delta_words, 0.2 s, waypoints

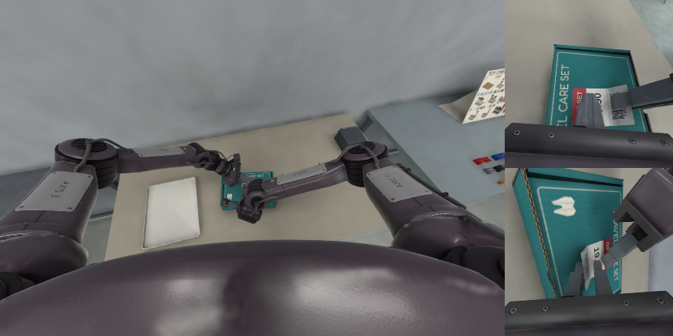R -15 692 298, -3 76 65, -3 -65 76, 14. L -17 695 350, 72 69 -11, -6 -9 -99, 0. Base. Camera 791, 0 85 52, 100 0 0

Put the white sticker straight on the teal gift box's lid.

R up 1 near 1 tipaway 0 close 1 L left 2 down 6 near 2 tipleft 1 open 1 B500500500
